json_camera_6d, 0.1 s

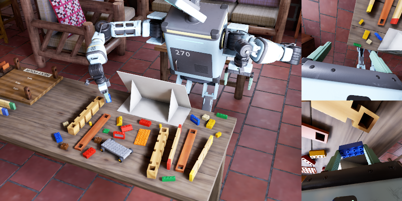R -265 -23 2029, 25 75 62, -24 -57 79, 63. L 445 -81 1696, 2 81 58, -92 -22 33, 110. Base. Camera 1244, -2 -81 -58
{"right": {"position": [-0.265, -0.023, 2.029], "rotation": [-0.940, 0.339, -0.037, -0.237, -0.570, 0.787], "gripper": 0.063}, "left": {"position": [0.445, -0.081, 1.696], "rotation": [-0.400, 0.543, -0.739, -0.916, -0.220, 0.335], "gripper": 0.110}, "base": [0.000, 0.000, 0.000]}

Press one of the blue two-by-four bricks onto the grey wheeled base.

{"right": {"position": [-0.266, -0.040, 2.017], "rotation": [-0.940, 0.340, -0.036, -0.237, -0.572, 0.785], "gripper": 0.053}, "left": {"position": [0.444, -0.082, 1.695], "rotation": [-0.400, 0.541, -0.740, -0.916, -0.220, 0.335], "gripper": 0.110}, "base": [0.000, 0.000, 0.000]}
